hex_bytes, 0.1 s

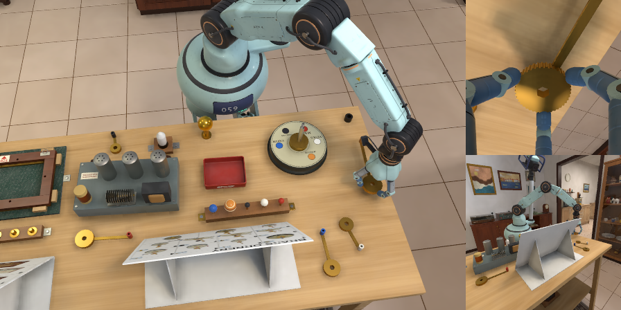R 418 1079 563, 0 100 0, 100 0 -3, 53, tips 0 -35 146, 30 17 146, -30 18 146. Base. Camera 1128, 0 85 52, 100 0 0

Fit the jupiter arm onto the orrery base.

81F7C57B38078068E6BA3800800800800800800800800800800800800
